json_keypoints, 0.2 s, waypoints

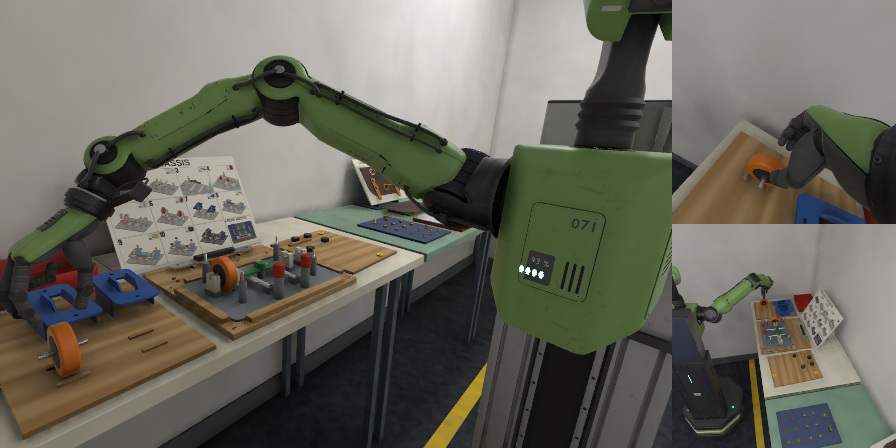R 587 -469 114, 0 8 -100, 99 16 1, 39, tips 15 20 125, 23 73 125, 6 74 125, -10 40 66. Base. Camera 614 130 383, -65 -71 -26, -75 66 6
{"arm": {"points": [587.1, -479.5, 233.7, 557.5, -474.1, 113.8, 615.8, -464.7, 114.4], "thumb": [15.0, 19.7, 124.5], "index": [23.4, 73.3, 125.3], "middle": [6.4, 74.3, 125.0], "ring": [-10.1, 40.0, 65.8]}, "base": [0.0, 0.0, 0.000]}

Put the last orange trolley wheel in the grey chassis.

{"arm": {"points": [587.5, -478.6, 224.6, 557.3, -474.3, 104.8, 615.9, -465.4, 105.0], "thumb": [15.0, 19.5, 124.5], "index": [23.4, 73.4, 125.3], "middle": [6.4, 74.3, 124.9], "ring": [-10.0, 40.0, 65.9]}}
